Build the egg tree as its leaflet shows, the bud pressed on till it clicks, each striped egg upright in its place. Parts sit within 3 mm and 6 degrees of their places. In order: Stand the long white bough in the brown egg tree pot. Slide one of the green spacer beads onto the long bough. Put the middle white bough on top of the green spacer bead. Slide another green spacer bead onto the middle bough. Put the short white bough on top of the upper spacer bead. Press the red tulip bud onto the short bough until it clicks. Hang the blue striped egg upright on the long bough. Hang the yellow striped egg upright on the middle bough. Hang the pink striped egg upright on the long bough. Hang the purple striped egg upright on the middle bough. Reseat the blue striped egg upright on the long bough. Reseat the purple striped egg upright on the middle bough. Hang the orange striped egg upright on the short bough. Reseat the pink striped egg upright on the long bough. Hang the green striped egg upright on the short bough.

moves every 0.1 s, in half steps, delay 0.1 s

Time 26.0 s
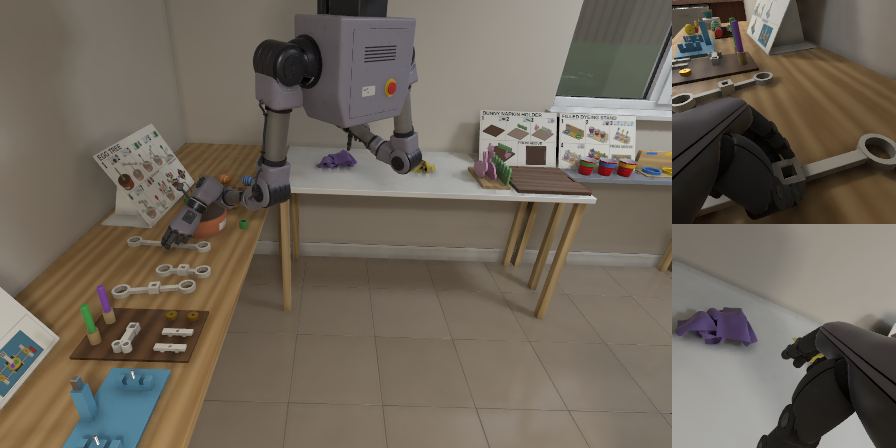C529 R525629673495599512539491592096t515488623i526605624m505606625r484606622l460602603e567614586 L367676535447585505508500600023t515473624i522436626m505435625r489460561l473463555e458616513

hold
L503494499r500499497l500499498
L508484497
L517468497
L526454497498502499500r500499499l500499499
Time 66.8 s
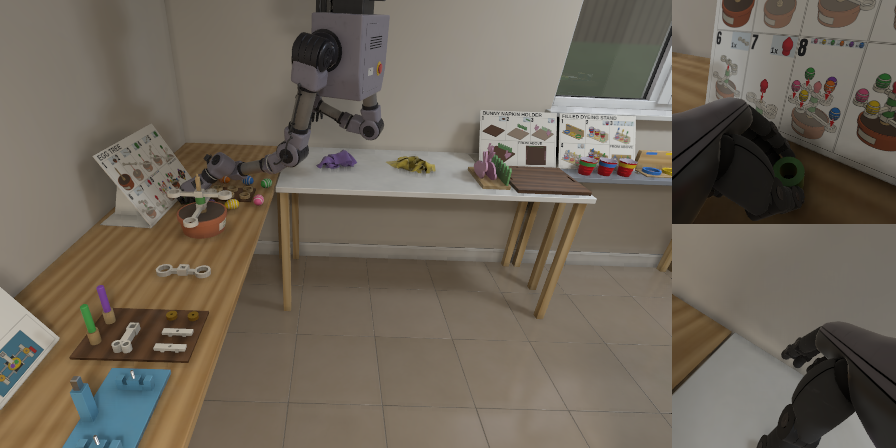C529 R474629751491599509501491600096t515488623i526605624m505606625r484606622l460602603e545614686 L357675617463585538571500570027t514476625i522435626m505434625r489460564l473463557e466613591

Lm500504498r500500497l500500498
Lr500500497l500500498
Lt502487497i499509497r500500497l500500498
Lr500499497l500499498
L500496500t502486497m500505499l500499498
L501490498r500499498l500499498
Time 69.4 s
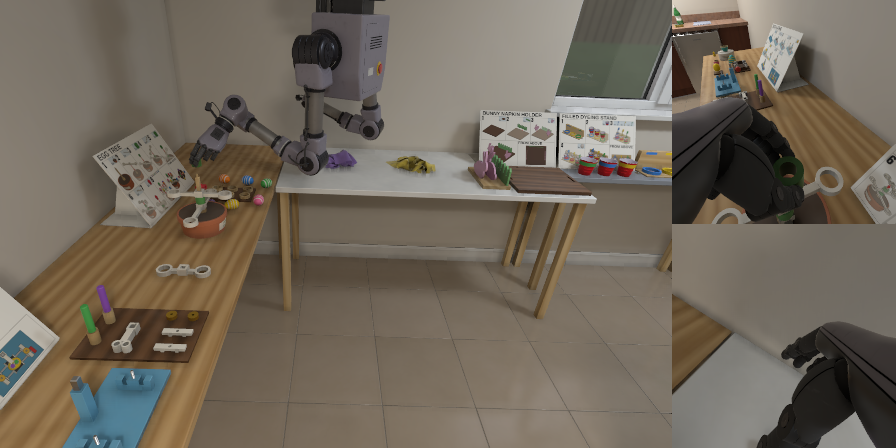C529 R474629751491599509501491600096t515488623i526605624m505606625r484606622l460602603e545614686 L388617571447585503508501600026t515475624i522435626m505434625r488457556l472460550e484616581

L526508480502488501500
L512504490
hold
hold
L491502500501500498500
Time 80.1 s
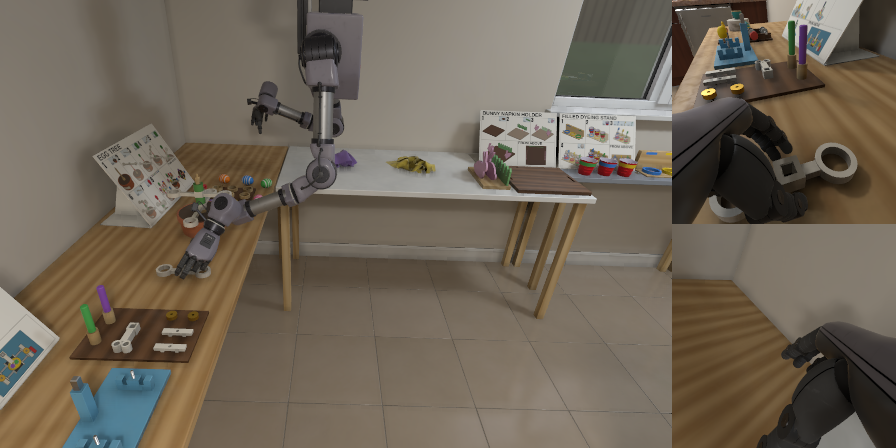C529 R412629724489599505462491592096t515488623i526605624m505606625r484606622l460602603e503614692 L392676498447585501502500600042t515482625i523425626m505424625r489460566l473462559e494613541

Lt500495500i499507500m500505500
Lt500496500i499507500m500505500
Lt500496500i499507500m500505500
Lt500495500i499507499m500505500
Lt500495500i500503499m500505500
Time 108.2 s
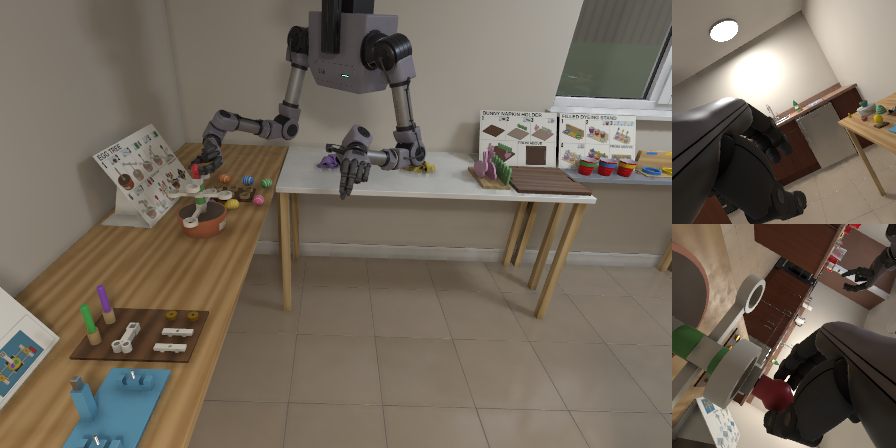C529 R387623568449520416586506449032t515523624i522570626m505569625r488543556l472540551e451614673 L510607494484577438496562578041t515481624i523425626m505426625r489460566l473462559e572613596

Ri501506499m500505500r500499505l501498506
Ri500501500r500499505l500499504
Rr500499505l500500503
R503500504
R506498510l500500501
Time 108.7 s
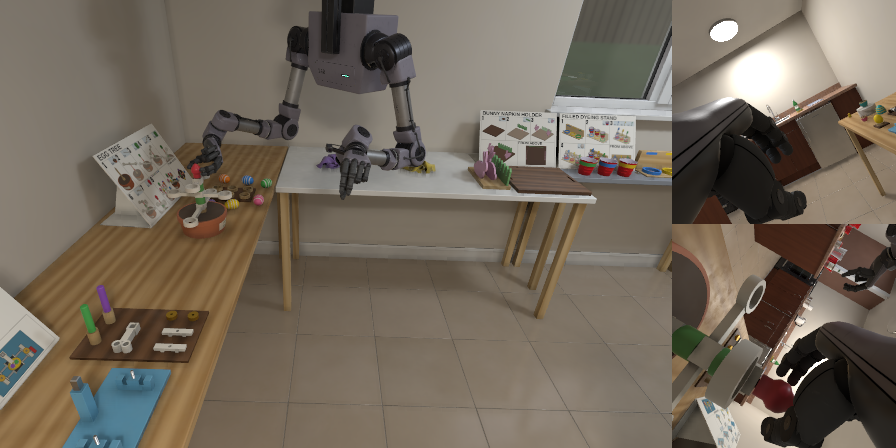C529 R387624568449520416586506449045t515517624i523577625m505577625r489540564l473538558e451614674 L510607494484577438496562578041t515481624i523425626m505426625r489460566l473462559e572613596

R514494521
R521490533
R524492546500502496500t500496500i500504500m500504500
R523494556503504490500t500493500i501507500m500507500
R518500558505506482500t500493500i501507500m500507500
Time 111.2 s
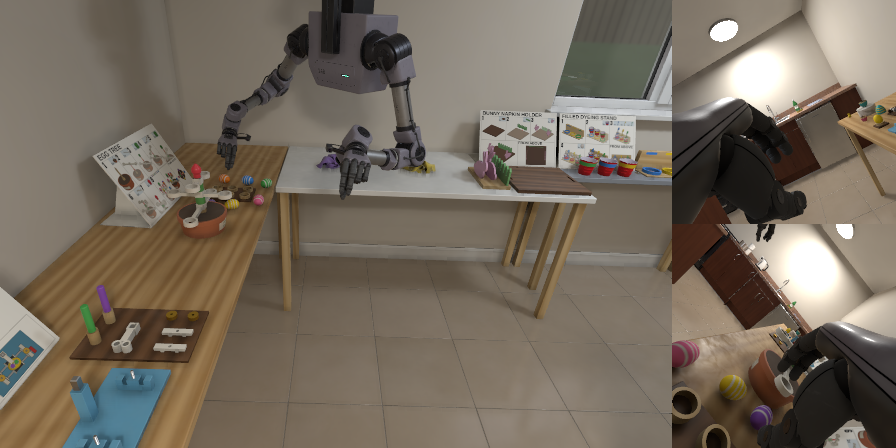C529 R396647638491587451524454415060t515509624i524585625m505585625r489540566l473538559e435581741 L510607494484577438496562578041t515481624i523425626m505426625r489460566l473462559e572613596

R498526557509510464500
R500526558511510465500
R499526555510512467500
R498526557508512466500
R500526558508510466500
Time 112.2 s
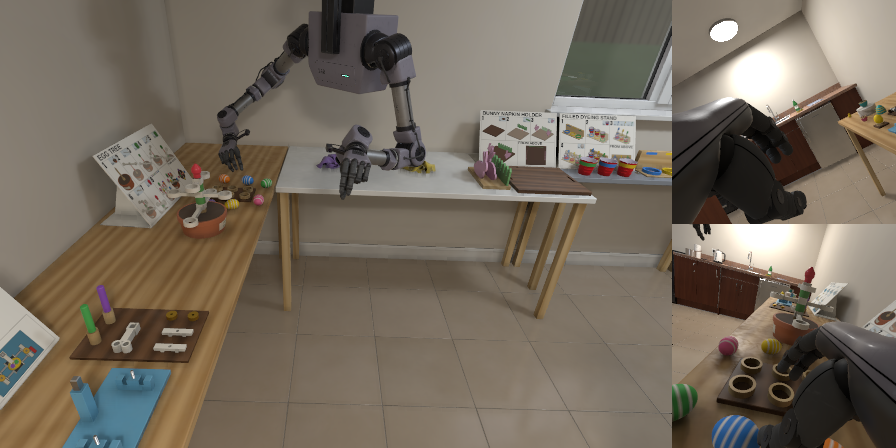C529 R398661669538584462479468408060t515509624i524585625m505585625r489540566l473538559e430575744 L510607494484577438496562578041t515481624i523425626m505426625r489460566l473462559e572613596

R500516531505506480500
R499510520504504488500
R500504509
hold
hold
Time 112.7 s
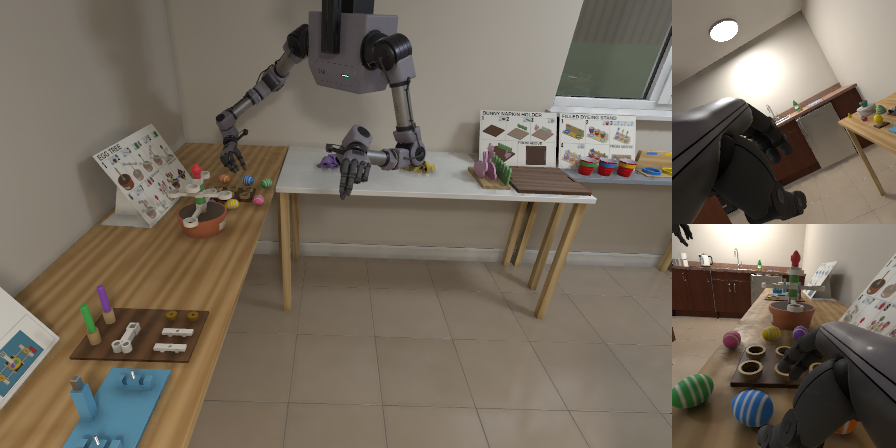C529 R398664676549579463470476408060t515509624i524585625m505585625r489540566l473538559e431577742 L510607494484577438496562578041t515481624i523425626m505426625r489460566l473462559e572613596

hold
R509508496
R519518489500498500500
R529528483
R531534480500498500500
R527534482
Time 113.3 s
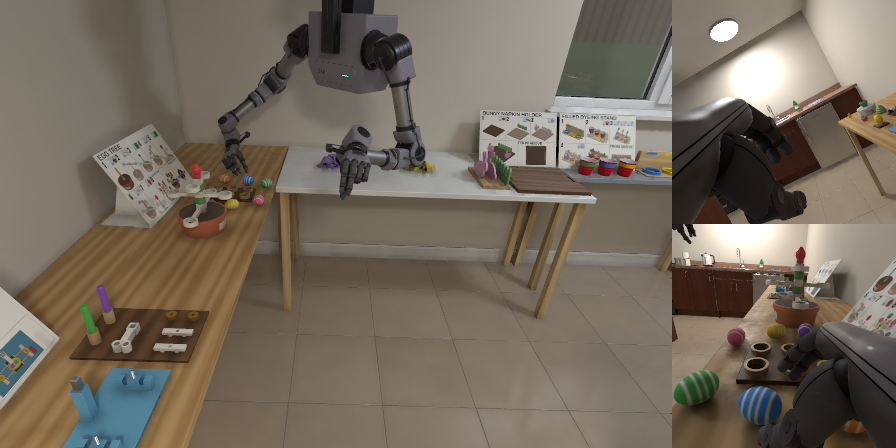C529 R401668674549579464471476408060t515509624i524585625m505585625r489540566l473538559e433581741 L510607494484577438496562578041t515481624i523425626m505426625r489460566l473462559e572613596

R521528486
R512520490
R507512495
R504506497
hold
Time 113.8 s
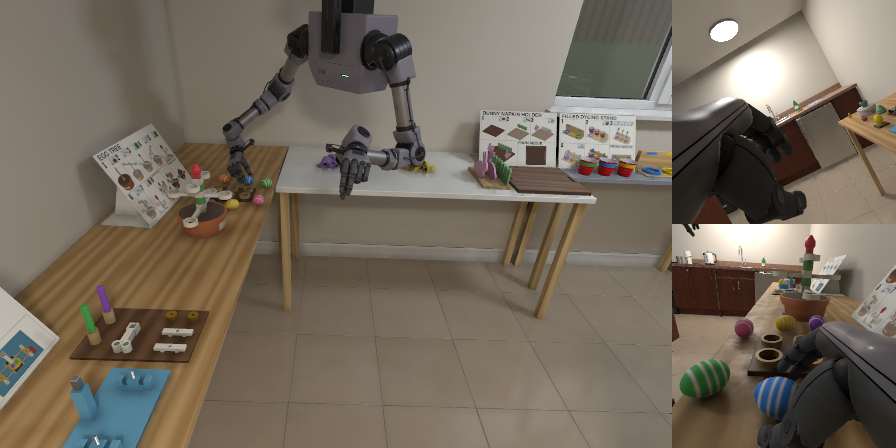C529 R406674671549579464471476407060t515509624i524585625m505585625r489540566l473538559e438587738 L510607494484577438496562578041t515481624i523425626m505426625r489460566l473462559e572613596

hold
hold
Rt500505500i500496500m500497500
Rt500507500i499495500m500495500
Ri499495500m500495500
Rt500505500i500495500m500495500
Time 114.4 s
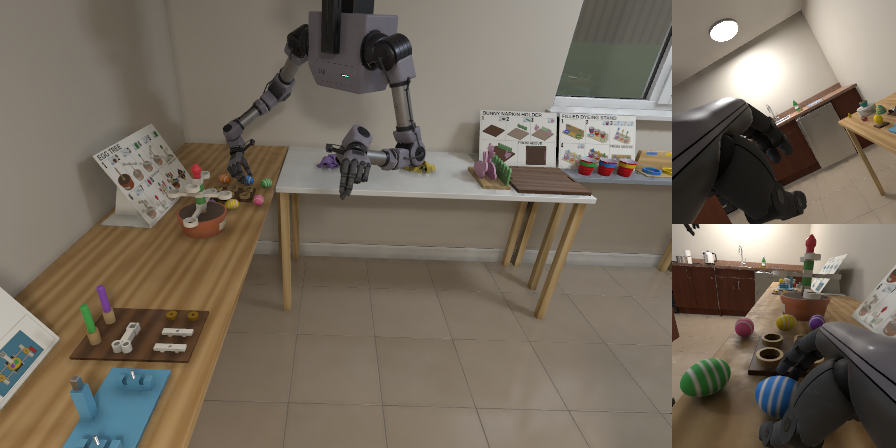C529 R406674671549579464471476407052t515514624i524581625m505581625r489540566l473538559e438587738 L510607494484577438496562578041t515481624i523425626m505426625r489460566l473462559e572613596

Ri500495500m500495500
Rt500503500i500495500m500495500
Rt500503500i500496500m500495500
Rt500503500i500496500m500495500
Rt500504500i500496500m500495500
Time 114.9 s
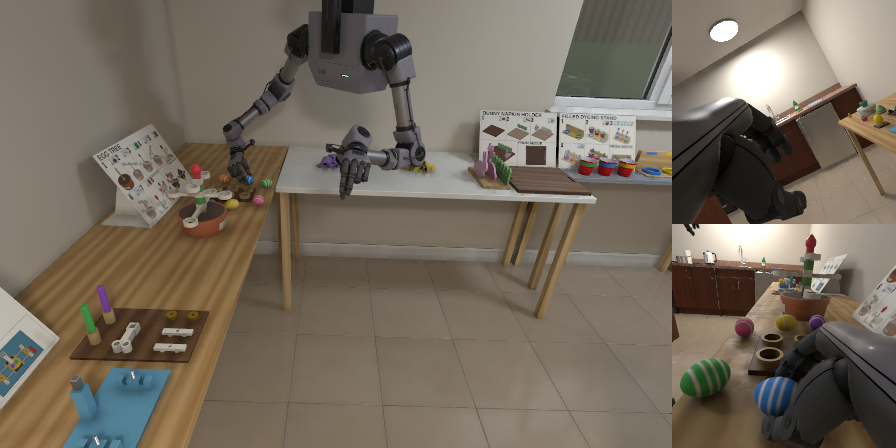C529 R406674671549579464471476407040t515519624i523574625m505574625r489540566l473538559e438587738 L510607494484577438496562578041t515481624i523425626m505426625r489460566l473462559e572613596

Rt500503500i500499500m500499500
Rt501508499i500498500m500497499r500500498l500500498
Rt501514498i500495499m500495498r500500497
Ri500494499m500494498l500500497
Rt501515497i499491498m500491497r500500497
Rr500500497l500500498
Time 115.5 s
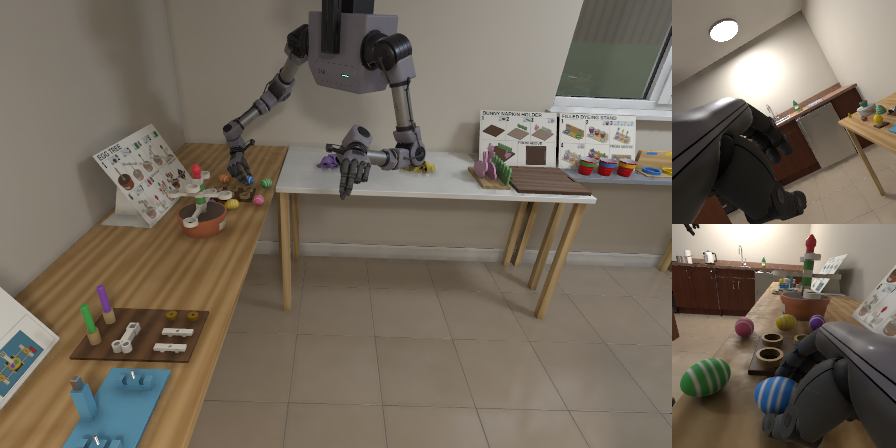C529 R406674671549579464471476407037t515520624i523573625m505573625r489540563l473538557e438587738 L510607494484577438496562578041t515481624i523425626m505426625r489460566l473462559e572613596

Rl500500498
Rm500492498r500500497l500500498
R499496502
R499488502r500501497l500501498
R497476501
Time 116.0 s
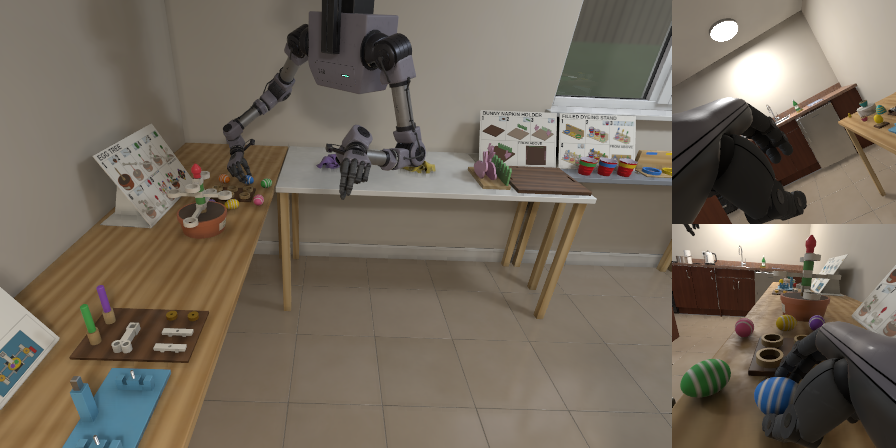C529 R406674671549579464471476407037t515520624i523572625m505572625r488541559l473538554e438587738 L510607494484577438496562578041t515481624i523425626m505426625r489460566l473462559e572613596

R496462500499498502500
R494454495499496506500i499493499r500501499l500501498
R494454486498494513500
R494460472497492519500
R493470461495488524500
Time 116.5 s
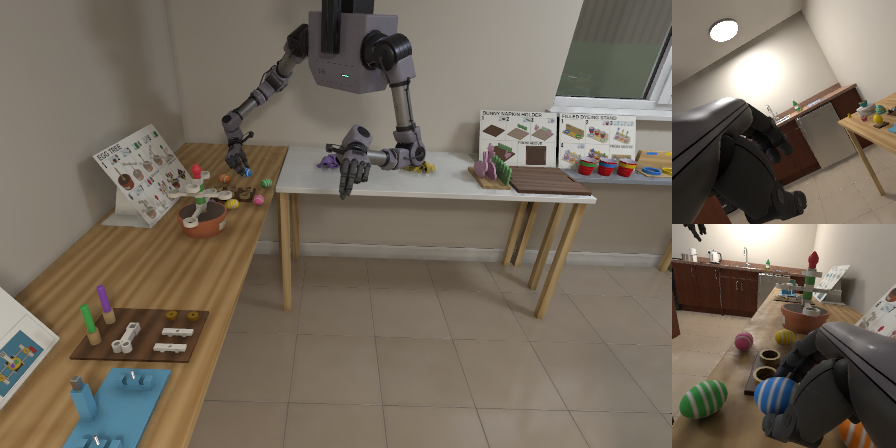C529 R405664669545582465476473407037t515520624i523573625m505572625r488542556l472539551e434578744 L510607494484577438496562578041t515481624i523425626m505426625r489460566l473462559e572613596

R492480453494486529500
R493484447494486533500
R493484447494486533500
R492486449494486533500
R492486449494484535500
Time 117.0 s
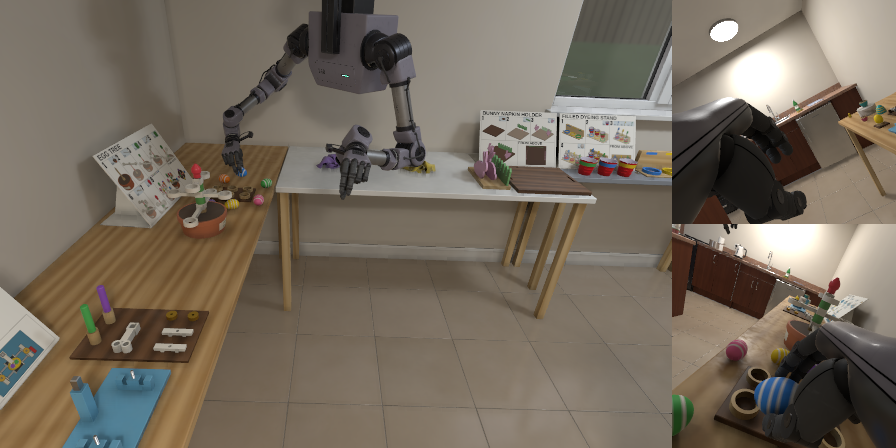C529 R402659656525591466497465406037t515520624i523573625m505572625r488542556l472539551e433577744 L510607494484577438496562578041t515481624i523425626m505426625r489460566l473462559e572613596

R492486449494484535500
R492486449494486533500
R492486449494486533500
R494486450494486533500
R492486449494486535500
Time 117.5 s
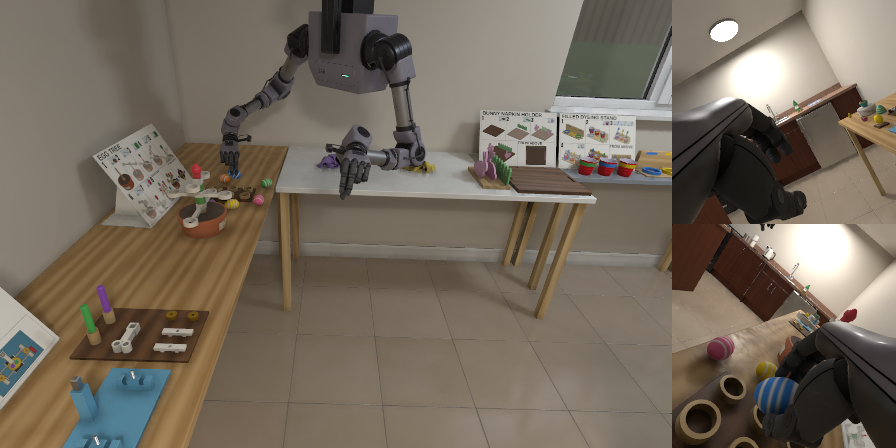C529 R399655642501593462522463410037t515520624i523573625m505572625r488542556l472539551e438586739 L510607494484577438496562578041t515481624i523425626m505426625r489460566l473462559e572613596

R492488449494486535500
R492488449494484533500
R492486449494484533500
R491488451494486533500
R491488451496486534500
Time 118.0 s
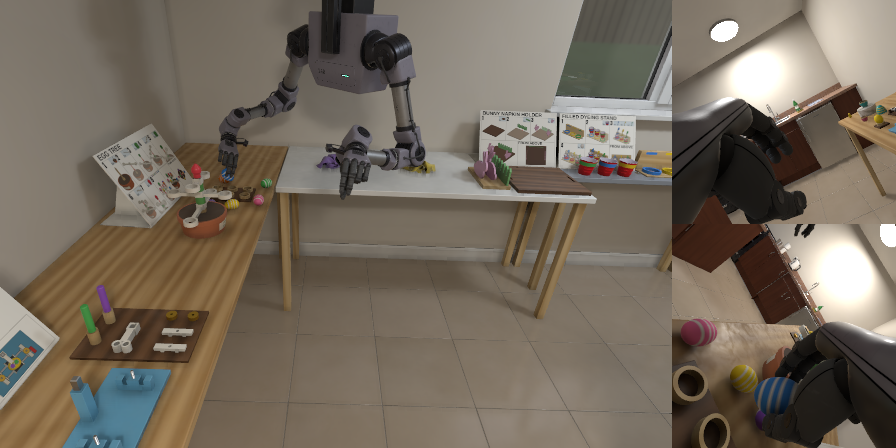C529 R396652629479587456545469416037t515520624i523573625m505572625r488542556l472539551e444597730 L510607494484577438496562578041t515481624i523425626m505426625r489460566l473462559e572613596

R492488449495486536500
R492488449494484535500
R491490451494484533500
R490490450494486533500
R490488448494486533500
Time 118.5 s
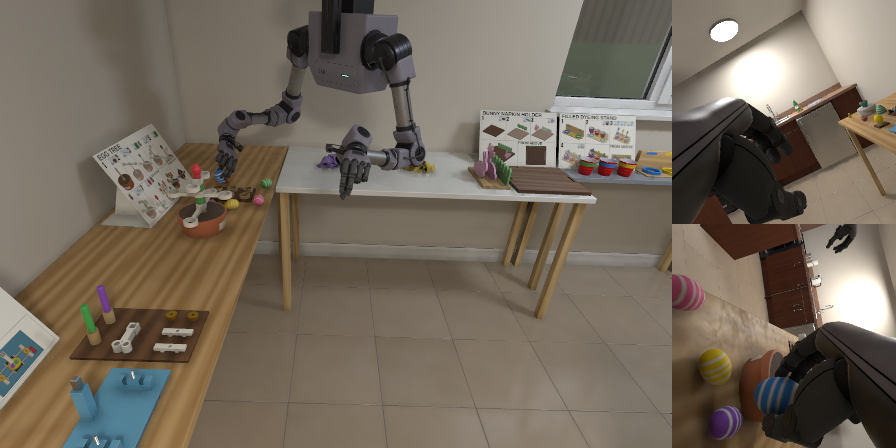C529 R393648615459575448564482425037t515520624i523573625m505572625r488542556l472539551e451607716 L510607494484577438495562578041t515481624i523425626m505426625r489460566l473462559e572613596

R492488453495486531500
R490490457495486531500
R492494462496488525500
R495494470497492519500
R497496485499496511500
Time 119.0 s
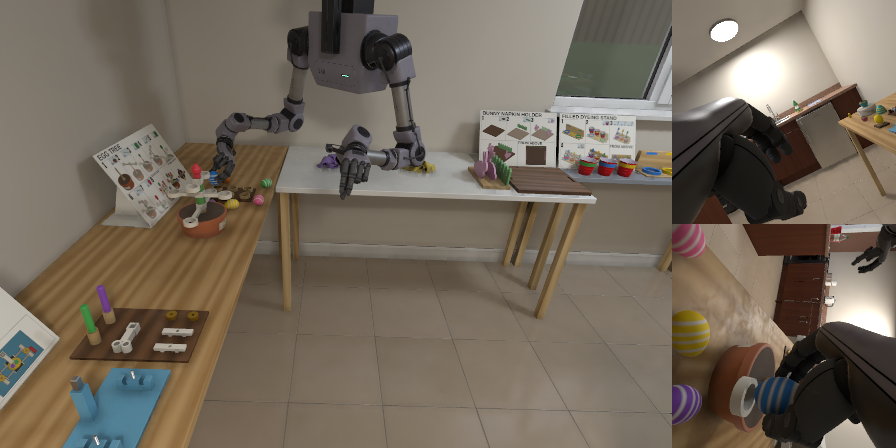C529 R390645603448560439575498434037t515520624i523573625m505572625r488542556l472539551e455613702 L510607494484577438495562578041t515481624i523425626m505426625r489460566l473462559e572613596

hold
R500500500499500502500
hold
hold
R496504496
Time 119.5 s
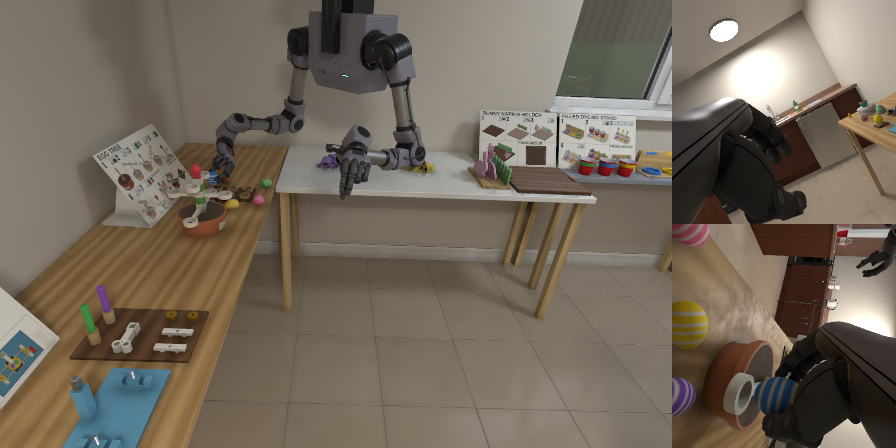C529 R390645602447558438576500435037t515520624i523573625m505572625r488542556l472539551e456613700 L510607494484577438496562578041t515481624i523425626m505426625r489460566l473462559e572613596

R491510491499500502500
R488516487
R490522488497500501500
R494522490497500501500
R496520496
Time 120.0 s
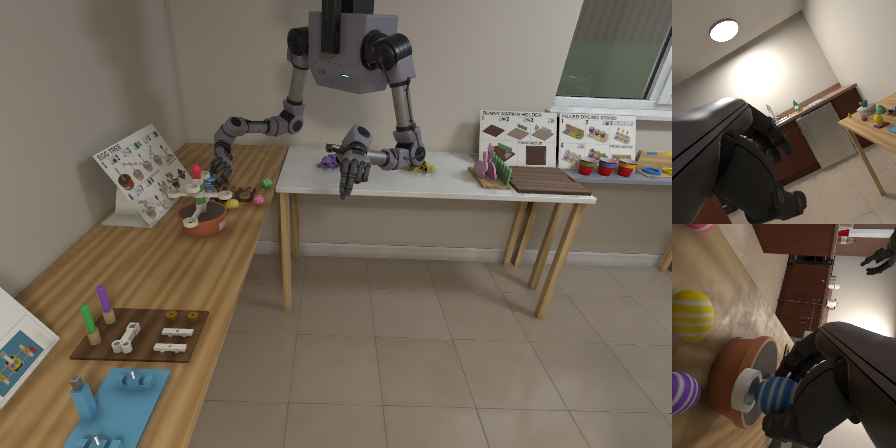C529 R388649599446556437576500435037t515520624i523573625m505572625r488542556l472539551e455614697 L510607494484577438496562578041t515481624i523425626m505426625r489460566l473462559e572613596

R498514499
R500510500
hold
hold
hold
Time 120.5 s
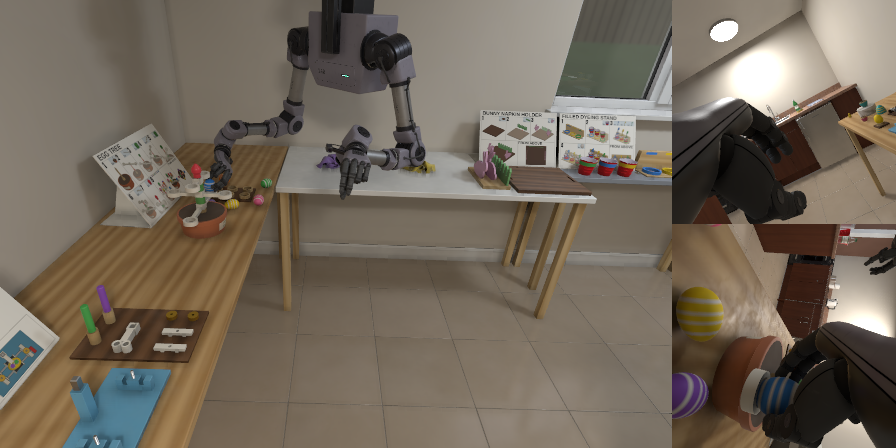C529 R388651598446556437576500435037t515520624i523573625m505572625r488542556l472539551e455614695 L510607494484577438496562578041t515481624i523425626m505426625r489460566l473462559e572613596

Rt500511498i500494499m500494499l500501500
Rt500504500i500498500m500498500
Rt500499500i500501500m500500499l500499500
Rm500500499l500499500
Ri500501500m500501500
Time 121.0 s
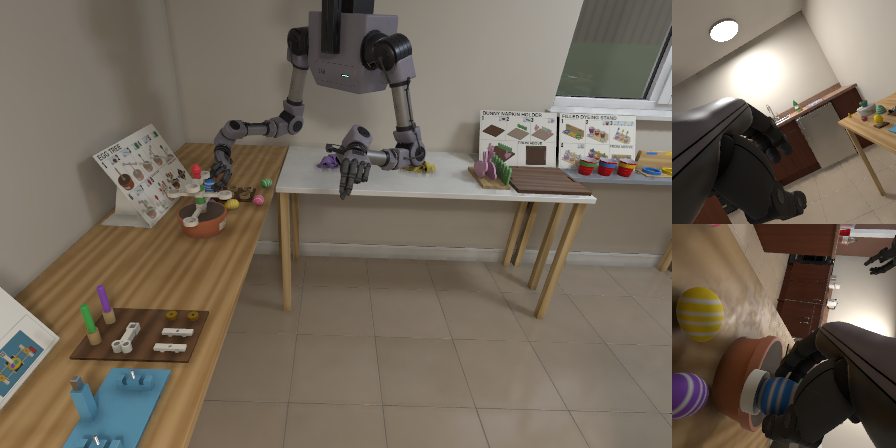C529 R388651598446556437576500435040t514519625i523574625m505573625r488542556l472539551e455614695 L510607494484577438496562578041t515481624i523425626m505426625r489460566l473462559e572613596

Rt500499500i500501500m500501500
Rt500497500i500503500m500503500
Rt500493500i501506500m500507500r500499503l500499502
Ri501506500m500507500r500499505l500499504
Rr500498506l500500506
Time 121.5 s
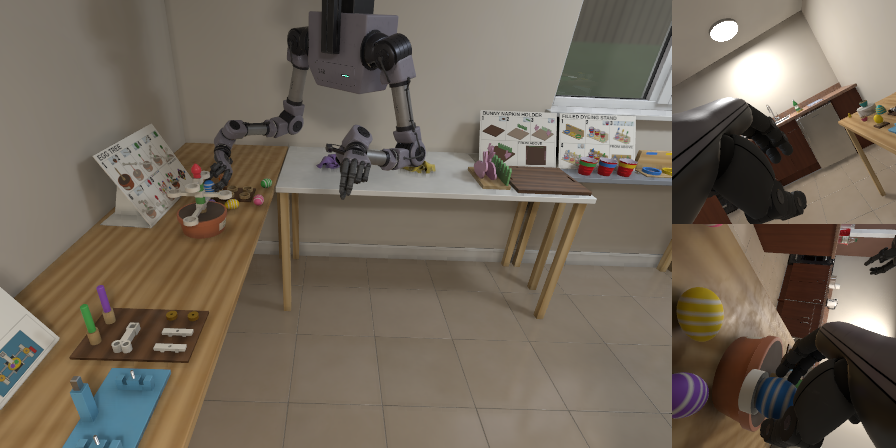C529 R388651599446556437576500435050t514514625i523579625m505579625r488542558l473538552e455614695 L510607494484577438496562578041t515481624i523425626m505426625r489460566l473462559e572613596

Ri500502500r500499505l500499505
Rr500499504l500499504
Rr500500503
R504496504
R508490511l500500501
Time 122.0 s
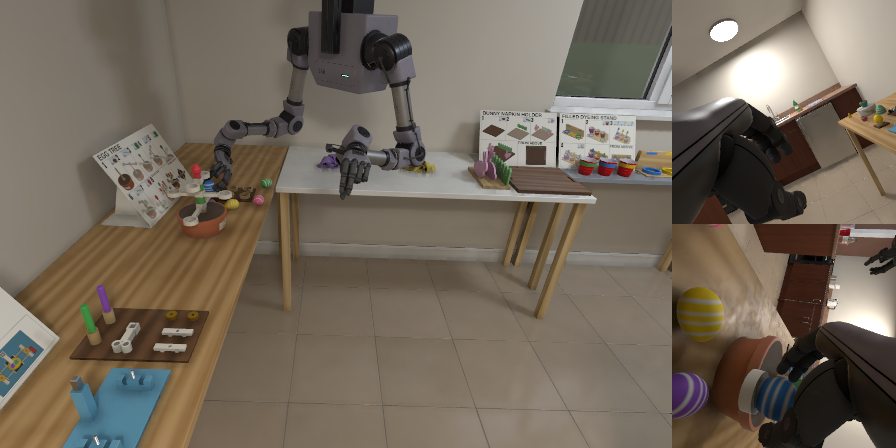C529 R388651599446556437576500435055t514511624i524581625m505582625r489540565l473537559e455614695 L510607494484577438496562578041t515481624i523425626m505426625r489460566l473462559e572613596

R515484519t501500500
R523478525t501499500i500502500m500502500
R532480530501506498500t500497500i500503500m500503500
R538490531504512496500
R543510526505518494500t500498500
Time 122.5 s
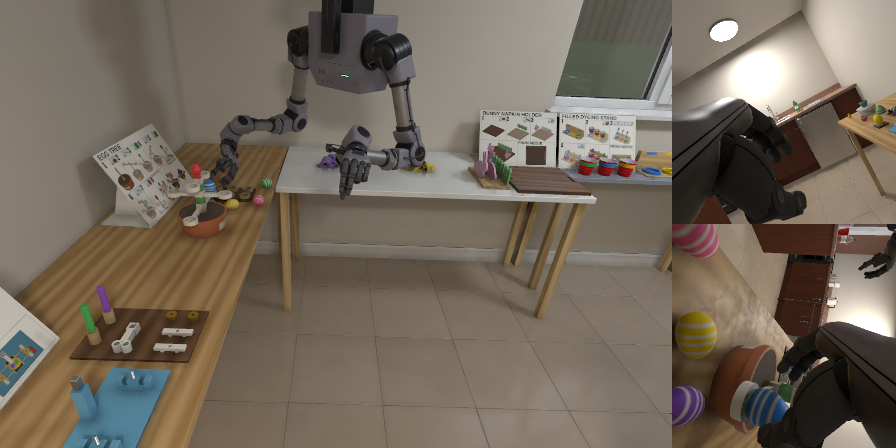C529 R394647605445557439574500433059t515510624i524584625m505584625r489540566l473537559e459613703 L510607494484577438496562578041t515481624i523425626m505426625r489460566l473462559e572613596

R544526520506524492500i500501500
R546538516508528488500
R545546514508530488500
R541546512508530488500
R536538509507526490500
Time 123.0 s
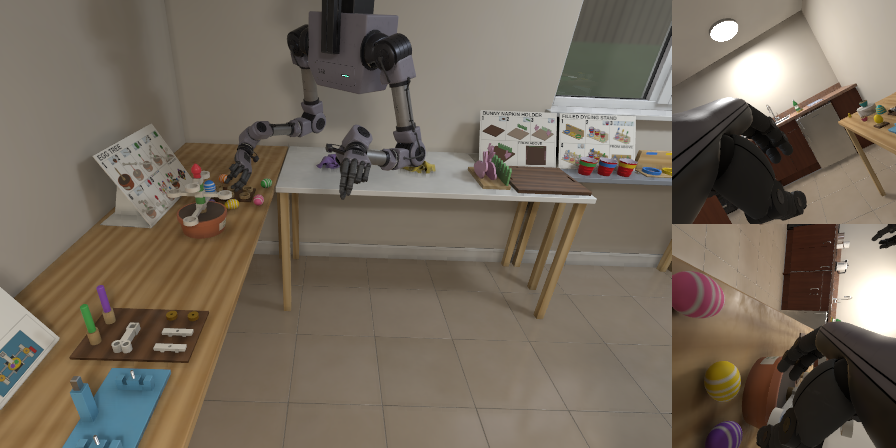C529 R405656611438566457556499417061t515509624i524585625m505585625r489540566l473537559e480614701 L510607494484577438496562578041t515481624i523425626m505426625r489460566l473462559e572613596

R529530508506520492500
R520522505504514496500
R510512503504508497500
hold
hold
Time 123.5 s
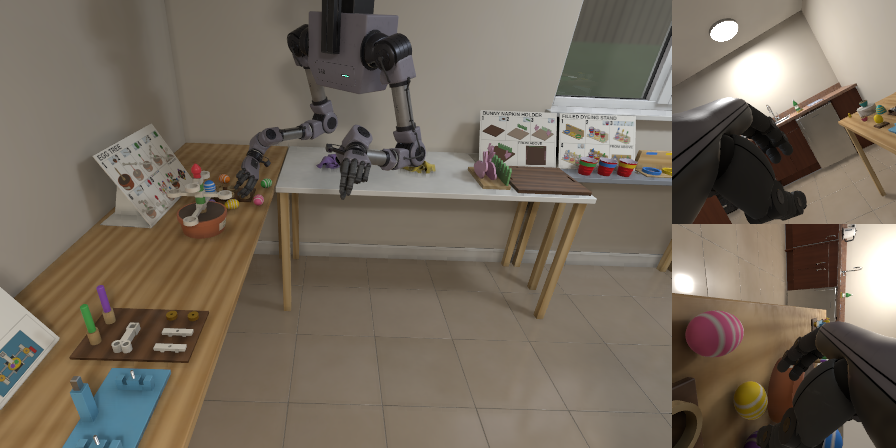C529 R411662613437571469544500410061t515509624i524585625m505585625r489540566l473537559e493612694 L510607494484577438496562578041t515481624i523425626m505426625r489460566l473462559e572613596

hold
hold
R496512496
R491526491
R485540486
R481544484
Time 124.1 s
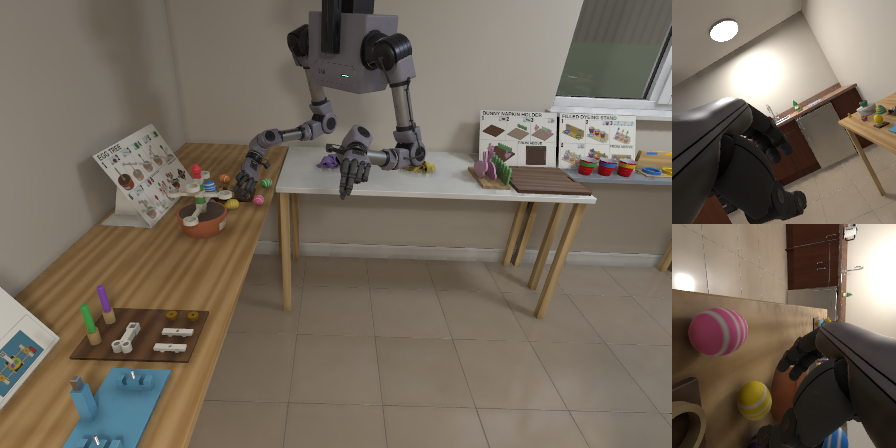C529 R410665612437571469544500410061t515509624i524585625m505585625r489540566l473537559e491613693 L510607494484577438496562578041t515481624i523425626m505426625r489460566l473462559e572613596

R478540486
R479530489
R484520492
R491510495
R496504498
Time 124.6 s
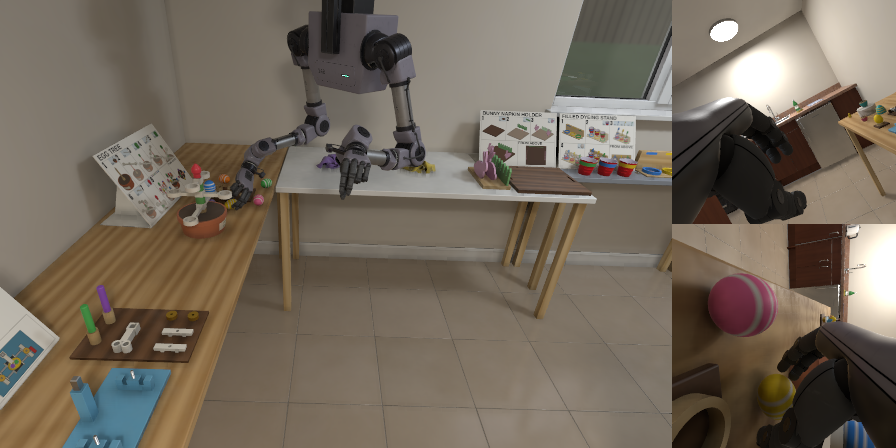C529 R404674608437571469544500410061t515509624i524585625m505585625r489540566l473537559e484615690 L510607494484577438496562578041t515481624i523425626m505426625r489460566l473462559e572613596

hold
hold
hold
Rt500503500i500497500m500496500
Rt500505500i500495500m500495500
Rm500495500
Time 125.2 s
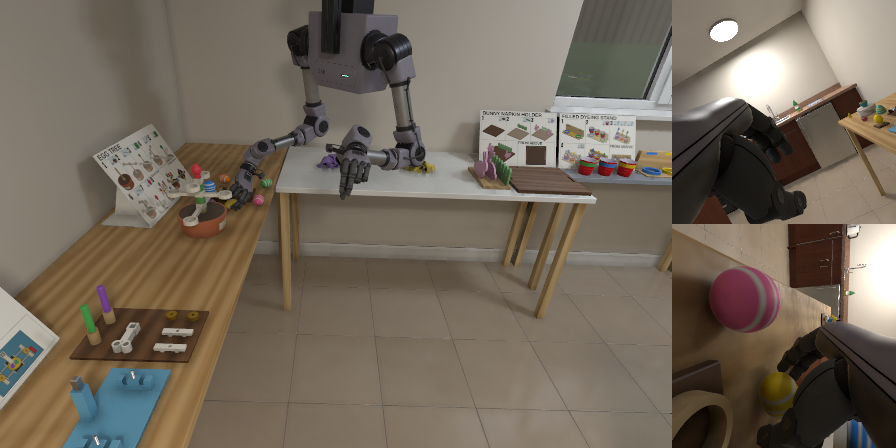C529 R404674608437571469544500410058t515510624i524583625m505583625r489540566l473537559e484615690 L510607494484577438496562578041t515481624i523425626m505426625r489460566l473462559e572613596

Rt500504500i500495500m500495500
Rt500504500i500495500m500495500
Rt500504500i500495500m500495500
Rt500504500i500495500m500495500
Rt500504500i499495500m500495500
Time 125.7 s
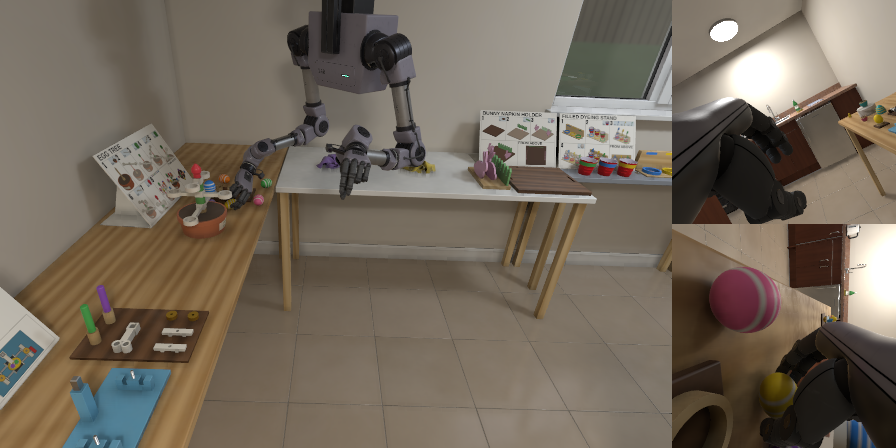C529 R404674608437571469544500410044t515516625i523575625m505575625r489540566l473537559e484615690 L510607494484577438496562578041t515481624i523425626m505426625r489460566l473462559e572613596

Rt500504500i499495500m500495500
Rt500499500i499494500m500500499
Rt500505499i500498499m500498499
Rt501512498i500497499m500496499r500500498l500500498
Rt501518497i500495499m500493499r500500497
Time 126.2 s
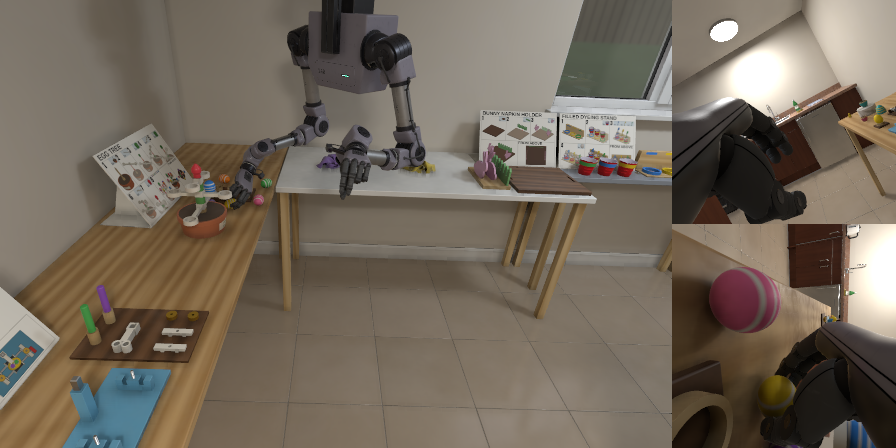C529 R404674608437571469544500410039t515517624i523571625m505572625r489540566l473537559e484615690 L510607494484577438496562578041t515481624i523425626m505426625r489460566l473462559e572613596

Rt501515497m500493498l500500497
Rt501515497i499491498m500492497r500500497
Rm500491497r500500497l500500498
Rl500500498
Rm500492498r500501497l500500498
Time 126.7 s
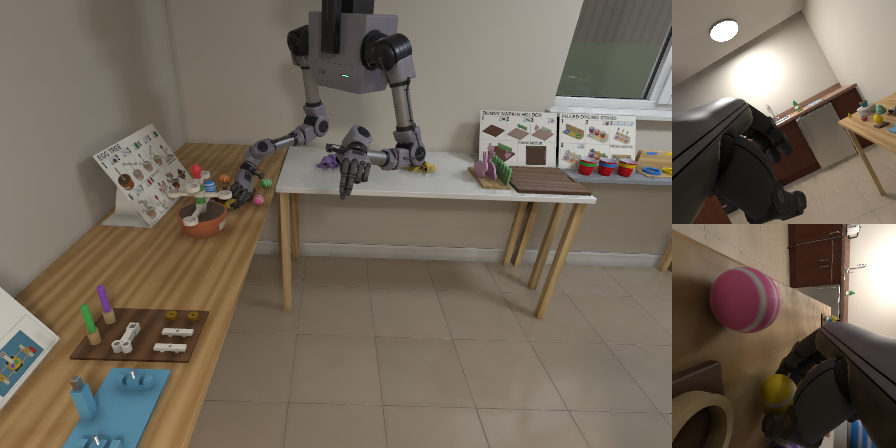C529 R404675608437571469544500410037t515519624i523571625m505571625r489540560l473537555e484615690 L510607494484577438496562578041t515481624i523425626m505426625r489460566l473462559e572613596

hold
R500498500i499493499r500501497l500501498
R500492500
R502484501
R504474502r500501499l500501498
R504466502
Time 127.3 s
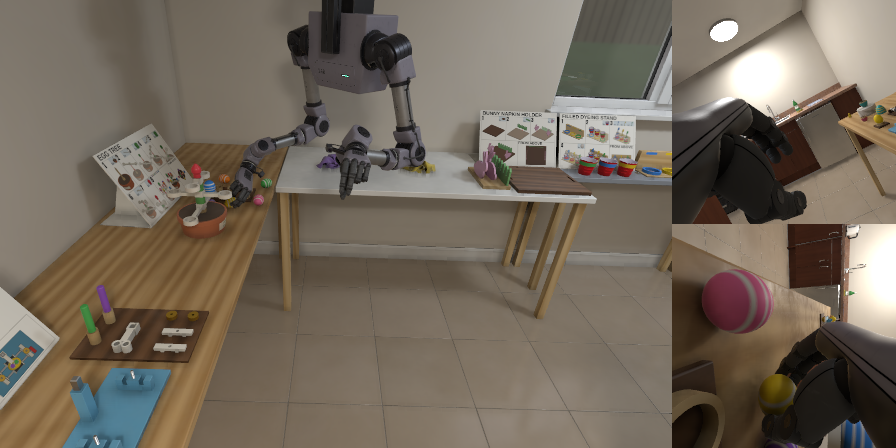C529 R404672608437571469544500410037t515519624i523571626m505571625r488542557l473538553e484615690 L510607494484577438496562578041t515481624i523425626m505426625r489460566l473462559e572613596

R504462502
R504466502
R504472502l500501500
R502480501
hold
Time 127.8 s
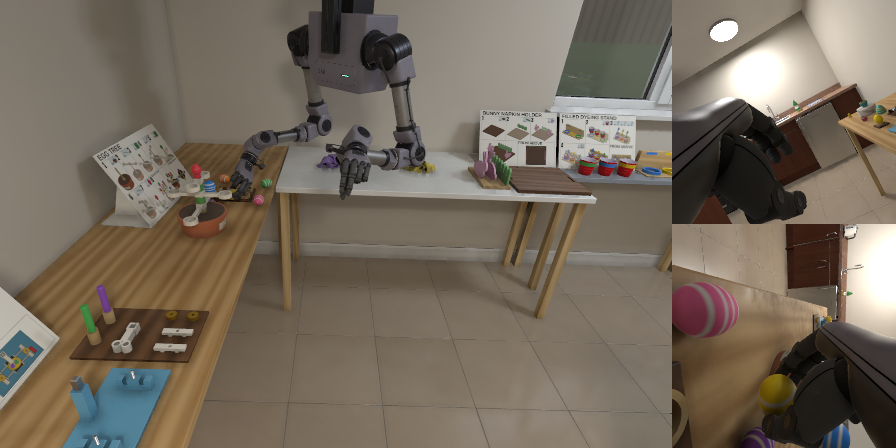C529 R405664609437571469544500410037t515519624i523571626m505571625r488542556l472540551e487614691 L510607494484577438496562578041t515481624i523425626m505426625r489460566l473462559e572613596

hold
hold
B499502504
B496506516
B492512533
R505502498500502500500 B487517549
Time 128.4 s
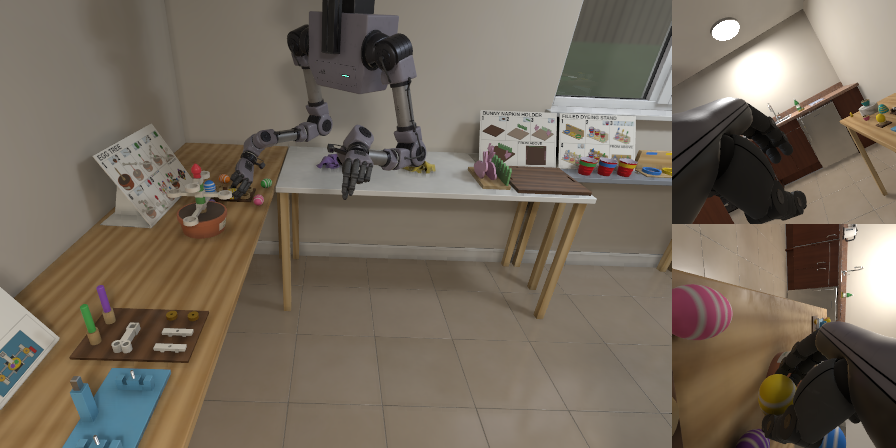C529 R406663607437571468546500411037t515519624i523571626m505571625r488542556l472540551e488614690 L513607494485577438494562578041t515481624i523425626m505426625r489460566l473462559e574613597

B484521560
R502500501 B482523567
B482524568
B483522564
B486518553
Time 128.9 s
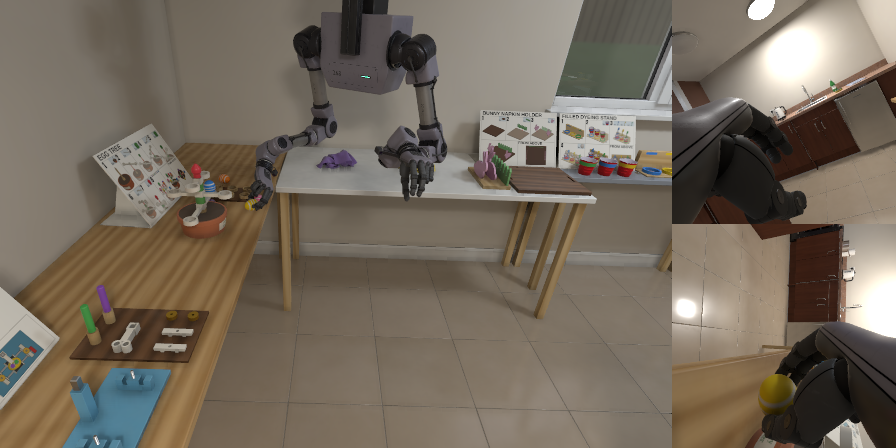C529 R432663583445571456563500422037t515519624i523571626m505571625r488542556l472540551e494614681 L561607496499577436477562575041t515481624i523425626m505426625r489460566l473462559e598613610

B490514540
B494508523
hold
hold
hold
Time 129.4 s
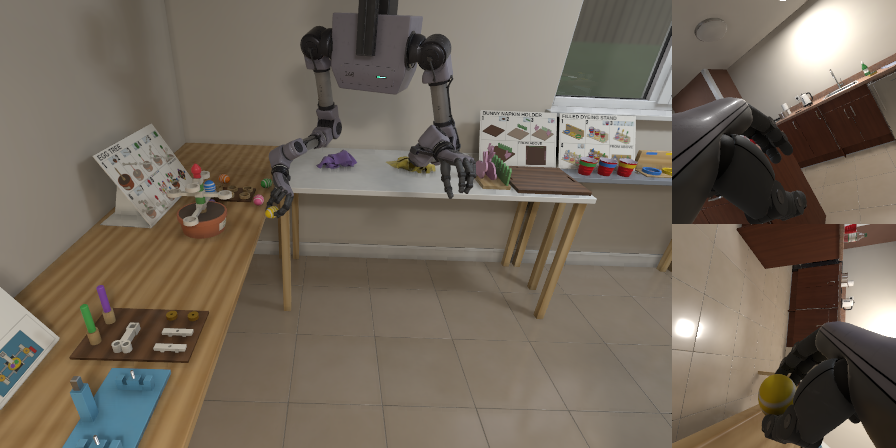C529 R450663572451571449572500431037t515519624i523571626m505571625r488542556l472540551e498614677 L588607502507577437468562572041t515481624i523425626m505426625r489460566l473462559e610613620

hold
hold
hold
hold
R497492501497504496500
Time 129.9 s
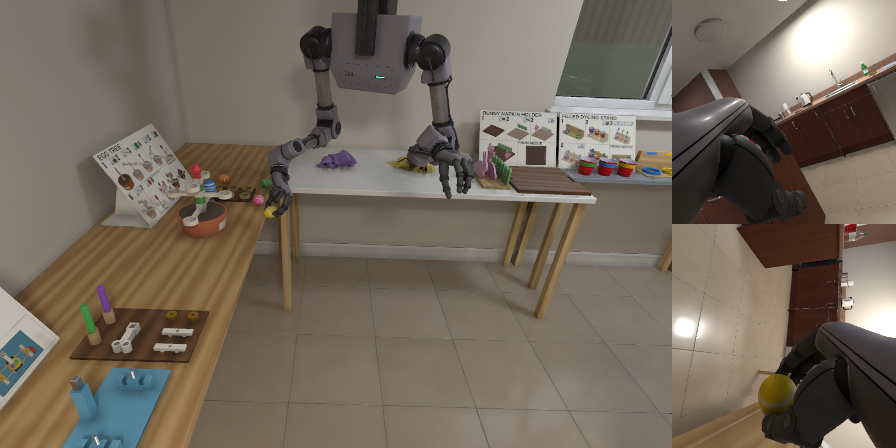C529 R449663572451571449572500431037t515519624i523571626m505571625r488542556l472540551e497614678 L587607502507577437468562572041t515481624i523425626m505426625r489460566l473462559e609613619

R494484499495508493500
R489474499493514487500
R487468500488520483500
R484462501486524479500
R484460501487526478500
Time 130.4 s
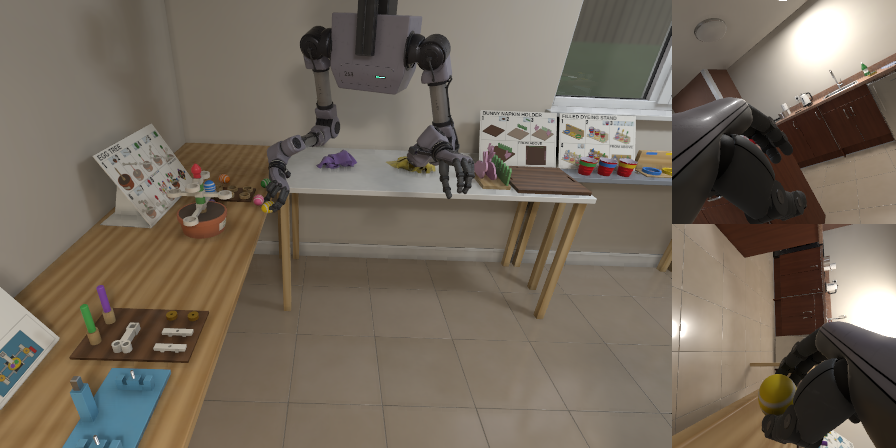C529 R446657572453573450563488423037t515519624i523571626m505571625r488542556l472540551e496614680 L587607502507577437468562572041t515481624i523425626m505426625r489460566l473462559e609613619

R482460500487526478500
R480460499484528478500
R482464500484526478500
R482466500485526477500
R482466500487526478500
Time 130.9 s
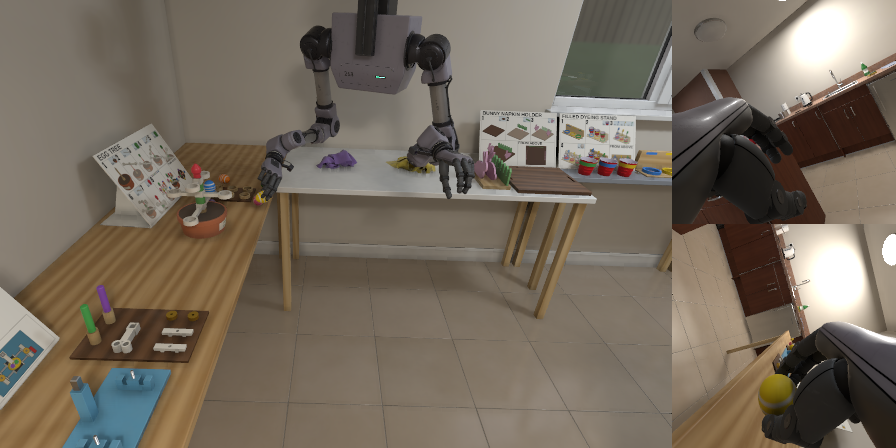C529 R442647572457576451538466414037t515519624i523571626m505571625r488542556l472540551e496613683 L587607502507577437468562572041t515481624i523425626m505426625r489460566l473462559e609613619

R482468500486526479500
R482470500486526479500
R482472500486526479500
R482474500486526479500
R482474500485528477500
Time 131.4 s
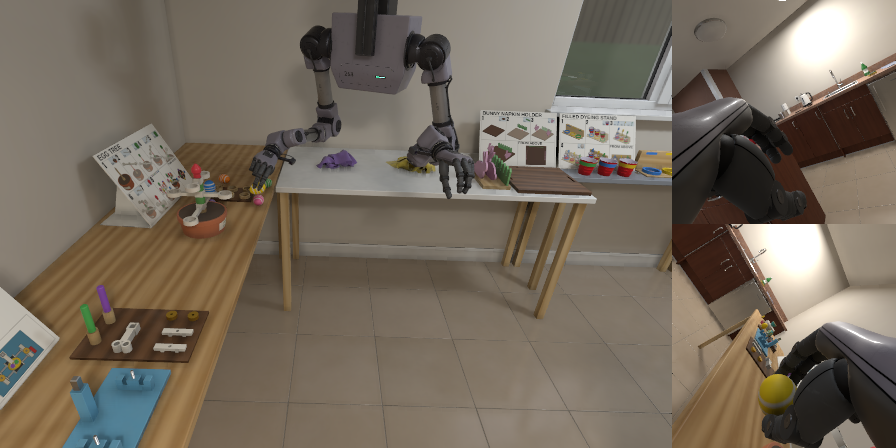C529 R437639572461578451508450414037t515519624i523571626m505571625r488542556l472540551e498613683 L587607502507577437468562572041t515481624i523425626m505426625r489460566l473462559e609613619

R482476500485528477500
R482478500486526479500
R482480500486526479500t502515498m500491497
R481480502487528478500
R484482501486526479500
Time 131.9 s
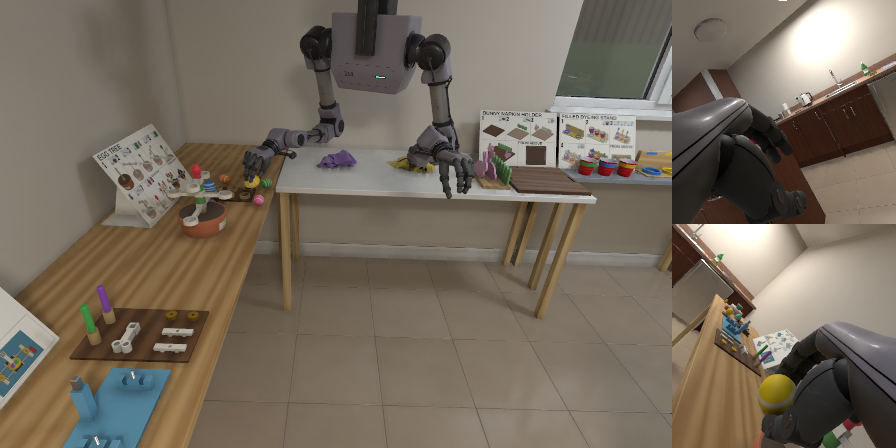C529 R432633572465579449476441423037t515519624i523571626m505571625r488542556l472540551e501613681 L587607502507577437468562572041t515481624i523425626m505426625r489460566l473462559e609613619

R485484499486524479500
R485488499487522482500
R485490499488520483500
R487492500490520484500
R488492501490520484500
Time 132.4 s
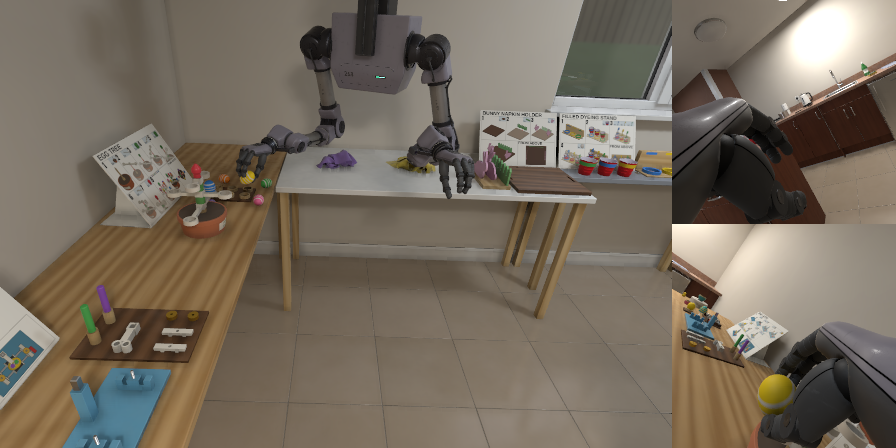C529 R428629572469579447451439438037t516519625i523571626m505571625r488542556l472540551e501613678 L587607502507577437468562572041t515481624i523425626m505426625r489460566l473462559e609613619

R487492503488520483500
R486492502488522483500
R482492500488524480500
R482494500486526479500
R482494500484526478500
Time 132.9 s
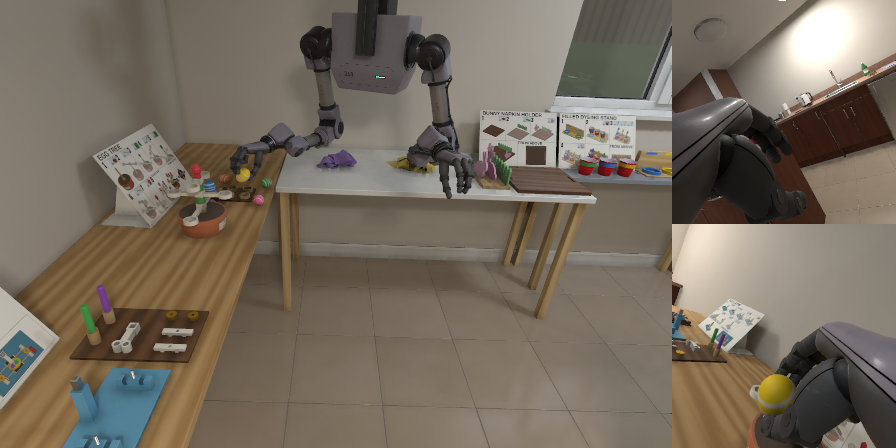C529 R425628572472578445430444456037t516519625i523571626m505571625r488542556l472540551e500614676 L587607502507577437468562572041t515481624i523425626m505426625r489460566l473462559e609613619

R484496501485526477500
R482498500485528477500
R482500500487526478500
R481502502487526478500
R481502502487526478500
